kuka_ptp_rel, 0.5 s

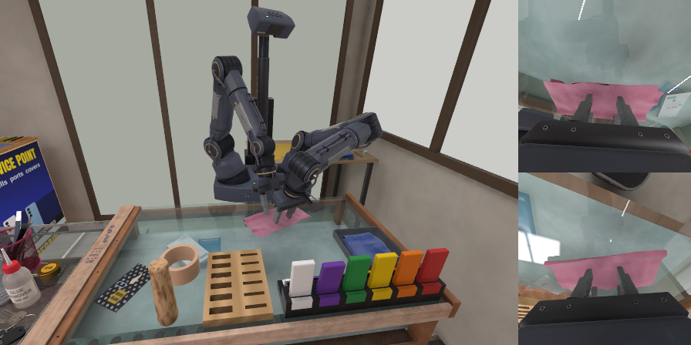R joints -54 35 -24 119 -16 20 19, 403 6 949, 31 16 -94, -45 89 0, 44. L joints 12 59 52 84 -43 81 -102, 453 33 948, -30 -16 -94, 45 -89 0, 44. Torso joints 532. Base. Camera 1122 -107 1405, -91 8 -40, 8 100 2

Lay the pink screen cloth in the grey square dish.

R: PTP_REL {A1 0.37, A2 1.33, A3 0.05, A4 0.28, A5 0.04, A6 -1.63, A7 0.15}
L: PTP_REL {A1 0.22, A2 0.64, A3 -0.54, A4 0.41, A5 -0.54, A6 -0.97, A7 -0.07}
